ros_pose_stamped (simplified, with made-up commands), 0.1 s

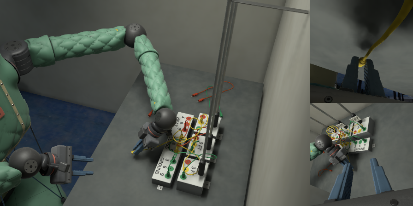R 630 -206 307, 60 58 -55, 31 -81 -50, 31. L 673 113 42, -52 -27 -81, 44 -90 2, 11. Base. Camera 1032 -835 1249, -21 71 -68, 95 30 1
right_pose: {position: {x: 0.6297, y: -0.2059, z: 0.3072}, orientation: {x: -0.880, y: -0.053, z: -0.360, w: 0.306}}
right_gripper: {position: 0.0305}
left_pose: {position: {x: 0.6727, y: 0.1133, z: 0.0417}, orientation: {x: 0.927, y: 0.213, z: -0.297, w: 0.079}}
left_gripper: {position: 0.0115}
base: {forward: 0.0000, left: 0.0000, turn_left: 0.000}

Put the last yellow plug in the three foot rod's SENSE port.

left_pose: {position: {x: 0.6745, y: 0.1119, z: 0.0710}, orientation: {x: 0.944, y: 0.200, z: -0.248, w: 0.088}}
left_gripper: {position: 0.0005}
base: {forward: 0.0000, left: -0.0001, turn_left: 0.000}
